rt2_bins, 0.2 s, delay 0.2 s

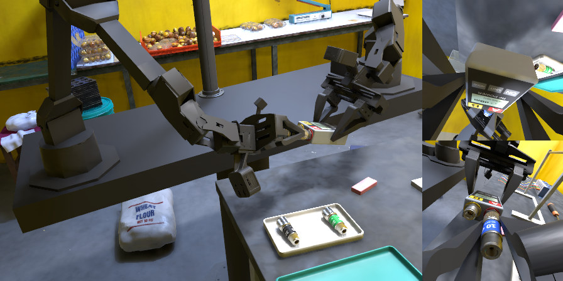R 379 -58 930, 1 94 -33, 85 17 51, 19. L 363 22 913, 1 -74 -67, 100 1 0, 54. Camera 900 -416 1245, -84 30 -45, 38 92 -10

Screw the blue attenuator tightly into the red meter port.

0 127 128 128 123 198 103 220 128 128 128 128 128 128 84
